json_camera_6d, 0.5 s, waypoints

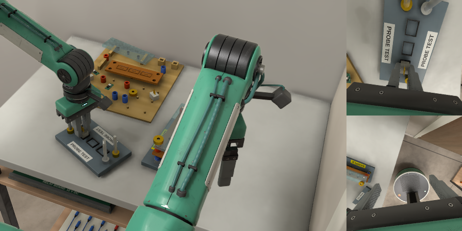R 79 70 836, -5 73 68, 15 68 -72, 110. L -245 38 1236, -5 73 68, -70 46 -55, 17. Base. Camera 917, 5 -73 -68
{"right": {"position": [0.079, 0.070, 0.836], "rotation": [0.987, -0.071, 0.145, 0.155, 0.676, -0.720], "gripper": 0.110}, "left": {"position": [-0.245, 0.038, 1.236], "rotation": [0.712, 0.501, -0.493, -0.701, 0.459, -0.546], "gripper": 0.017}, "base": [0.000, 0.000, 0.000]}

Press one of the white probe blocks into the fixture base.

{"right": {"position": [0.079, 0.070, 0.836], "rotation": [0.987, -0.071, 0.145, 0.155, 0.676, -0.720], "gripper": 0.110}, "left": {"position": [-0.246, 0.049, 1.246], "rotation": [0.712, 0.499, -0.494, -0.701, 0.459, -0.547], "gripper": 0.000}, "base": [0.000, 0.000, 0.000]}
